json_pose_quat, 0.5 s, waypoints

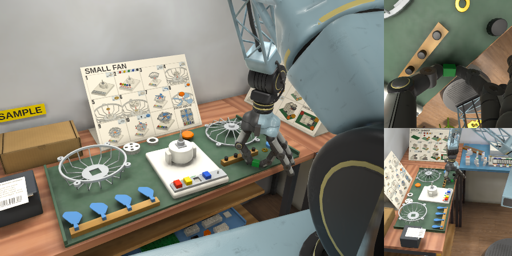R 645 -224 33, 1 0 -100, -64 -77 0, 19, tips 0 -20 176, 30 109 169, 0 22 178, -30 111 168. Camera -49 235 566, 84 -29 -46, -32 -95 1
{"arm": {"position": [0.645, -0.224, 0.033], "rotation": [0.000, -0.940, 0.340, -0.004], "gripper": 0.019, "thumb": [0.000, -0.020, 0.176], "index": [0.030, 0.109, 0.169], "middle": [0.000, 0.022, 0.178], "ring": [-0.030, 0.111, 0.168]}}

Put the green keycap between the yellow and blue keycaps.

{"arm": {"position": [0.637, -0.190, 0.081], "rotation": [0.001, -0.912, 0.410, -0.005], "gripper": 0.004, "thumb": [0.000, -0.016, 0.174], "index": [0.030, 0.100, 0.173], "middle": [0.000, 0.014, 0.175], "ring": [-0.030, 0.102, 0.173]}}
